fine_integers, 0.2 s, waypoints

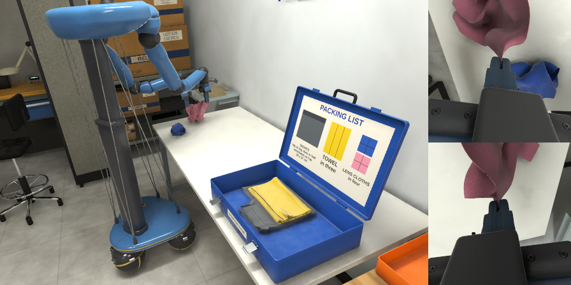R 624 -157 190, 20 7 -98, 48 86 16, 2. L 506 -62 175, 21 3 -98, -76 -62 -18, 2. Base. Camera -1091 -1414 850, 73 52 -43, 55 -83 -7
62369,-15702,18966,7573,28645,1807,184,50574,-6245,17497,-27135,13122,-2676,215,0,0,0

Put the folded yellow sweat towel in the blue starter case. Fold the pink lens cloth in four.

62315,-15314,21109,8646,27708,2260,57,49824,-5180,19843,-27353,11480,-3481,349,1,-2,-1
